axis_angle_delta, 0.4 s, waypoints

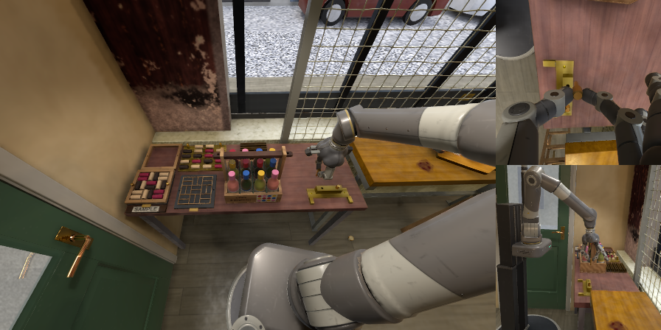R 507 -50 1036, 10 1 -99, 97 21 10, 9, tips 0 -18 175, 30 102 173, 0 14 177, -30 101 173. Base. Camera 13 170 1664, 59 11 -80, 18 -98 0

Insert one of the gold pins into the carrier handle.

position: 0.3 6.0 7.5; rotation: 0.74 0.67 0.05 0.3; gripper: 0.0; thumb: 0.0 3.3 -1.8; index: 0.0 -0.4 0.2; middle: 0.0 -4.7 -3.3; ring: 0.0 -0.7 0.3
base: 0.0 0.0 0.0
